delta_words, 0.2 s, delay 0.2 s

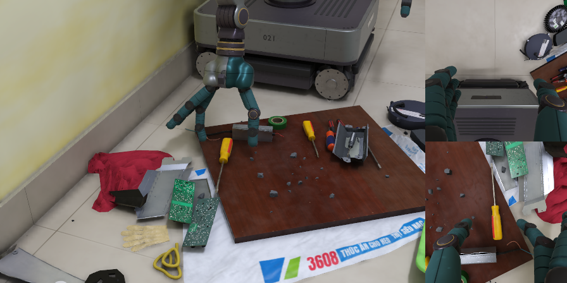R 17 866 1462, -7 94 -33, -97 0 22, 128, tips 0 -84 242, 37 164 206, 0 72 243, -37 164 206. L 683 625 1958, 0 100 0, -39 0 -92, 202, tips 0 120 232, 37 -117 234, 0 -117 234, -37 -117 234. Camera 963, -1 52 85, 100 3 0

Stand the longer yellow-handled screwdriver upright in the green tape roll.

R down 5 near 1 ccw 1 close 23t500510499m500484499r500500500 L right 0 tipaway 0
